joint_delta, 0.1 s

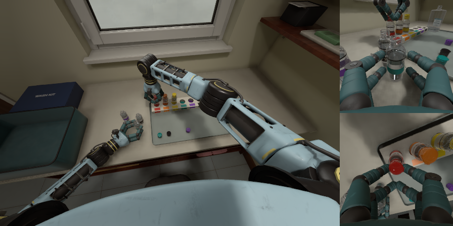R joints 73 -4 -73 47 65 -91 158, 557 16 106, 0 -1 -100, -33 -94 1, 17, tips 18 -17 130, 19 17 130, -19 5 126, -19 -5 126. L joints -14 47 -29 105 -17 18 136, 434 128 39, 67 -73 -16, -74 -68 1, 40, tips 19 28 131, 19 -28 131, -19 -29 131, -19 28 131. Torso joints 696. Base. Head -8 56. Camera 123 -9 603, 55 -8 -83, -14 -99 0

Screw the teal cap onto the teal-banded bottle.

R500499500498500500499487t499500500i500500499m500501500r500501500 L500500500500500500500490t500495500i500505500m500505500r500495500 B500500500
